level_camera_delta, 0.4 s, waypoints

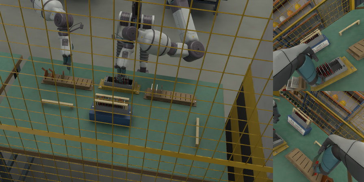R -321 1260 1438, -1 100 -1, 7 -1 -100, 29, tips 22 24 153, 22 91 155, 9 55 80. L -11 1308 1415, -1 100 0, 14 0 99, 43, tips 22 -15 153, 22 -101 155, 8 -55 90. Base. Camera 1420, 4 71 70, 100 -6 0

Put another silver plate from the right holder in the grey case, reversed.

R555501497501431499485t501506499i501494499m500499501 L558500485500500500501t500500500i500500500m500500502 B500500500
